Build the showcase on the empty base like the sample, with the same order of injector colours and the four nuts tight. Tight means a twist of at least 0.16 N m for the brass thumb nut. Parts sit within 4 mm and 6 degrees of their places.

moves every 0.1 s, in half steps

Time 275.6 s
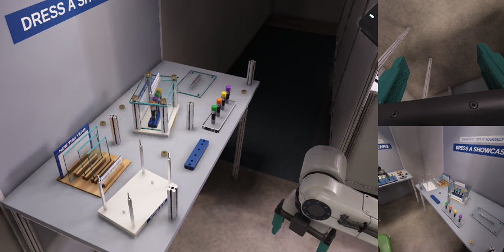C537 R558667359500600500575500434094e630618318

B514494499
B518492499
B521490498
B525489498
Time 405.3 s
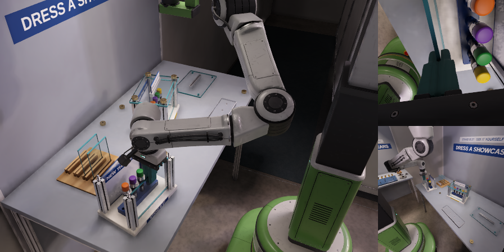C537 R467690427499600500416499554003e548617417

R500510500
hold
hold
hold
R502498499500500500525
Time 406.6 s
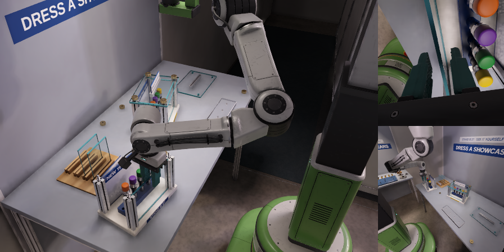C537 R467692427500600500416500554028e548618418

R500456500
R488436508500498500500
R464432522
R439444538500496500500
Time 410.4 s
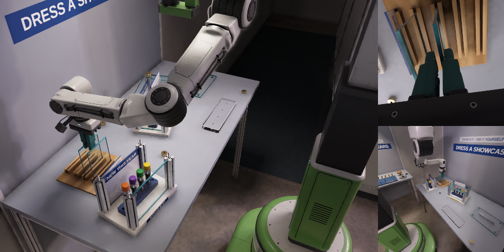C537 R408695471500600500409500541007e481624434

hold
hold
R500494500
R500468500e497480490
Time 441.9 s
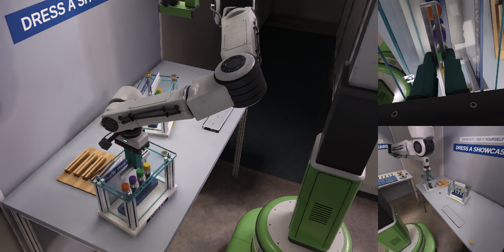C537 R454682435500600501416500554015e524589407

R500504500
hold
hold
R503500501500500500529
hold
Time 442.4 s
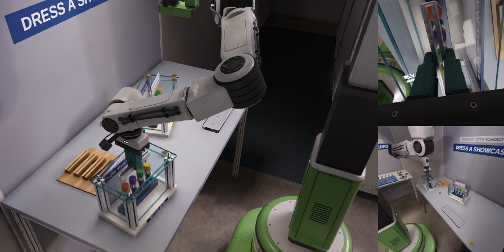C537 R454683435500600500416500554015e524589407

hold
R500500500
hold
hold
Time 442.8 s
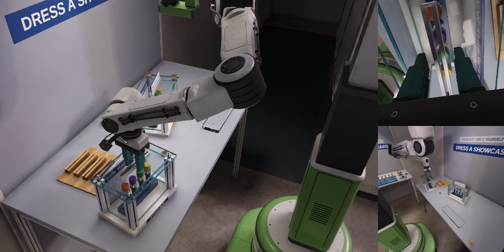C537 R454683435500600501416500554040e524590407

hold
hold
R500494500
R500468500
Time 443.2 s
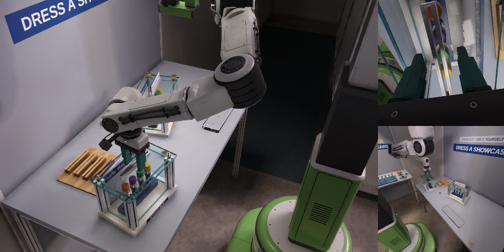C537 R454682435500600501416500554044e524589407

R501442506e503458496
R503436534
R508448567
R512474594
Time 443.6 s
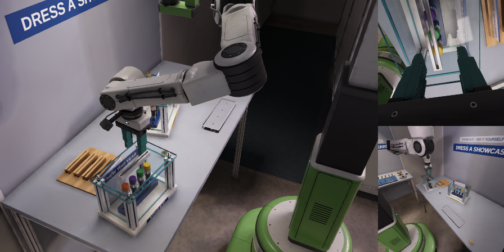C537 R455670445500600500416500554044e523582407

R513496607500498500500
R518506611
R521508612e435522511
R524508610500498500500
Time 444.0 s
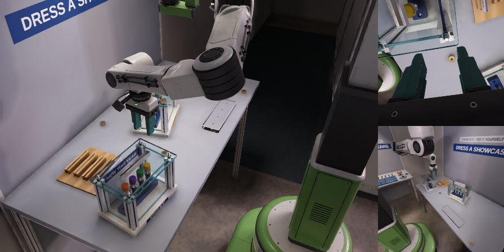C537 R459671469500600500415500553044e512585408

R525506612
R529506611
R530506610
R534508608499498498500
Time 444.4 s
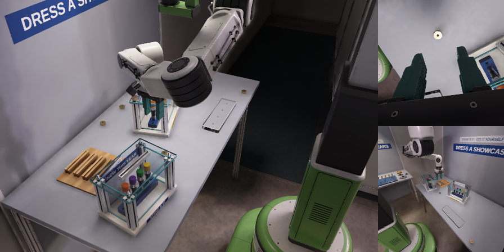C537 R466673492500600500415500552044e495594415

R538508606
R541506604500498500500
R544506605
R546508605502498499500
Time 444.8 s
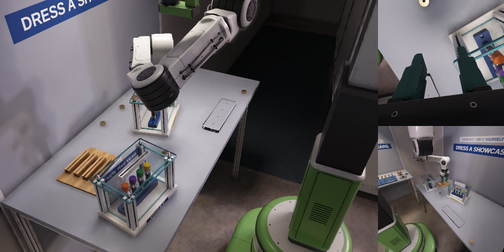C537 R475674515500600500414500551044e475608430

R548510601
R552510599500498500500
R556514598
R557520597500498500500e445550631
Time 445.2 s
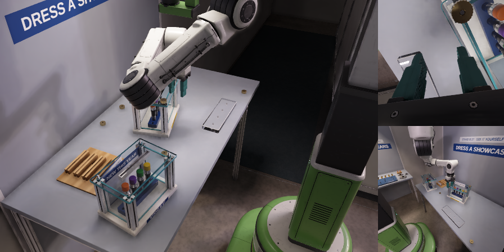C537 R486677536500600500413500550044e461623454

R560524593e455542633
R563526590500498500500e466536634
R565528589e480532634
R568528587e499538627
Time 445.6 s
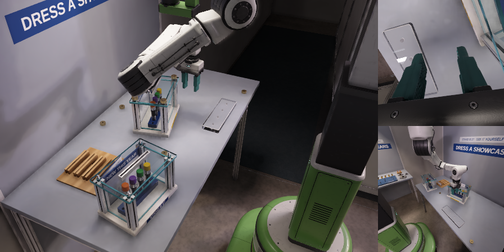C537 R500683555500600499413500549044e454631483

R569528584e507532625
R572528581502498499500e513522625
R574528580e528526618
R577528578
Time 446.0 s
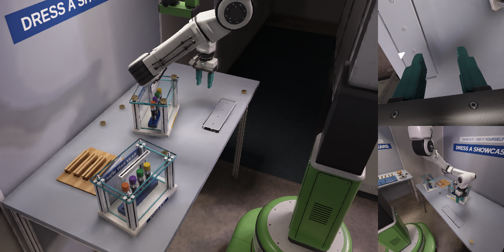C537 R515689572500600499412501548044e457637510

R579528577500498500500
R580526575
R581526572
R583528571503500501500
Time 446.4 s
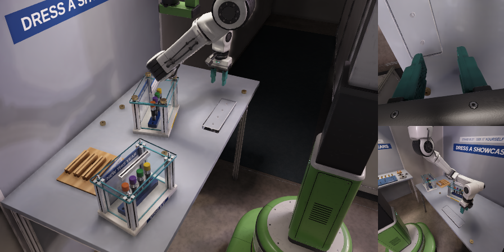C537 R533695588500600499412501547044e470645530

R585528570503498501500
R587526567e570506577
R588526564e571500575
R590526563e574496571
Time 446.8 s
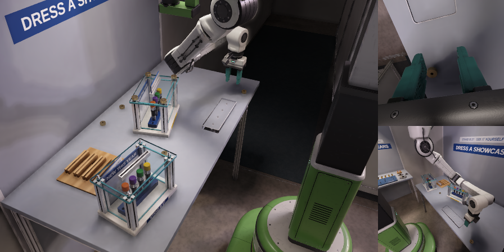C537 R552702602500600499411500546044e486646547

R588524560502498499500e576494566
R578520551e569490556
R562516541
R534508526
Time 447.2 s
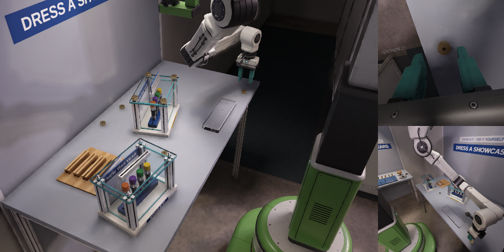C537 R568706611499600499411500545044e501645560

hold
R499498503
hold
R499504503
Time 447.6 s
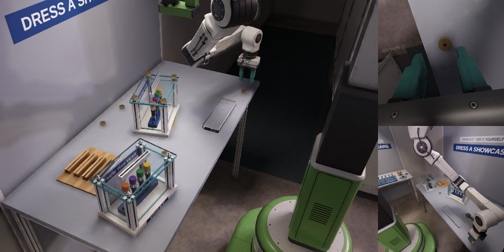C537 R568706612500600500411500545044e503644560

R497524508
R497546512
R499562512
R498568510
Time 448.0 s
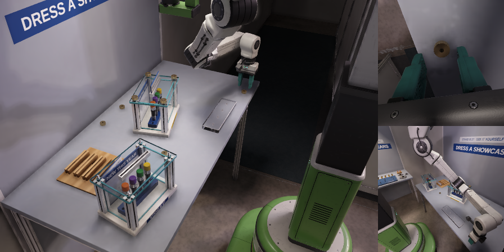C537 R568717614500600499411500545044e505646560

R498560505
R500546500
R502524499
hold
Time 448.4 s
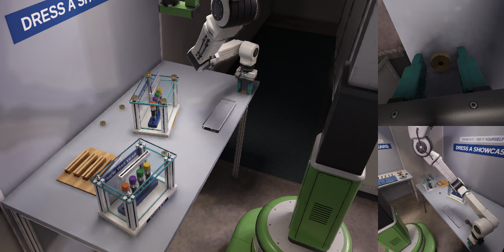C537 R568725614500600500411500545044e509648559

R498500501
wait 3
R500498500500500500460
R500498500500500500460
R500500500500500500460
R500500500
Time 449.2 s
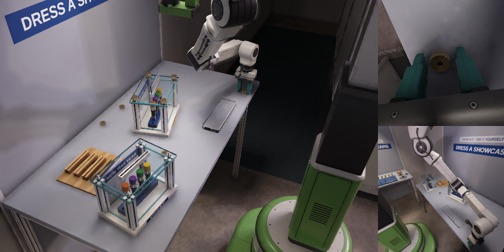C537 R567725614500600500411500545036e508648558

R500500500500500500464
hold
hold
hold
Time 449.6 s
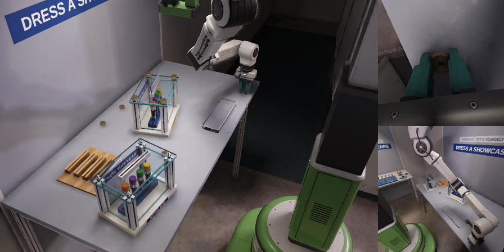C537 R567725614500600500411500545024e508648558

R497484499500498500500
R489456496500494500500e476492500
R467440487500482500500e456496486
R436444473500466500500e438508459
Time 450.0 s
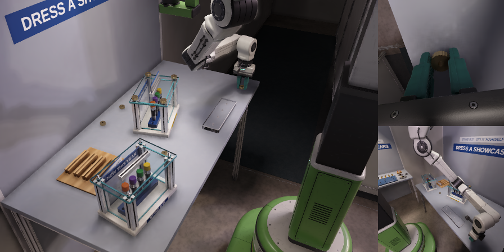C537 R562716612500600500407500537024e503647557

R413454462500452500500
R404458457498446501500
R404462453498444501500
R405464450498442501500
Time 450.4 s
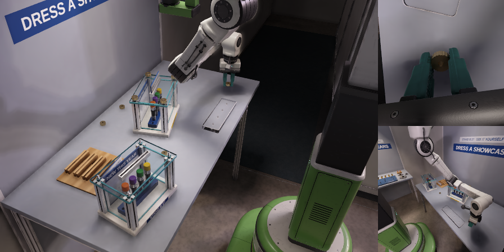C537 R542707603500600501400500498024e490652541

R406462447498440501500e461520414
R409462444498440501500e466516414
R412460442498438501500e461506419
R413460440498438501500e444486429
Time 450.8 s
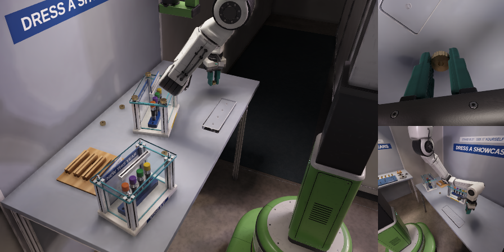C537 R523699592500600501411500454024e482656523

R414460437498436501500e426466433
R418460431499436498500e422456431
R422458426499434498500e425448427
R424456425497434499500e431442425
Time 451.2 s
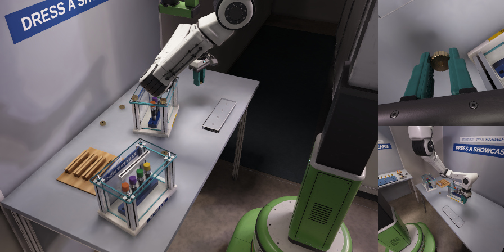C537 R506690577500600501442501419024e466647508

R428456424497432499500e435436420
R432456419498432501500e439430414
R437460415500432500500e449424407
R442464412499432498500e470436397
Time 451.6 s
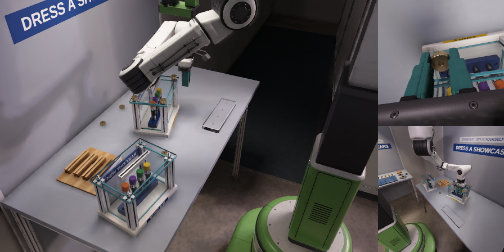C537 R491681560500600501488501401024e454633489

R446472411499430498500e505466385
R451478408499430498500e531482379
R457482405498432501500e529466380
R462484403498432501500e539462382
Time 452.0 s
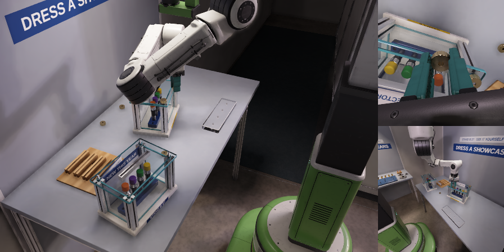C537 R481677540500600500539500408024e457625464

R468488400498430501500e560474380
R473488398500430500500e584484380
R476488394500432500500e601484383
R481490391499432498500e612480391
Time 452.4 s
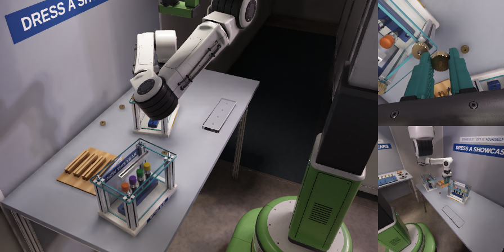C537 R475674517500600501579500439024e474621437

R487490391499432498500e622476404
R491490389498432501500e630474415
R497490388498434501500e638472427
R501492386500434500500e642468441
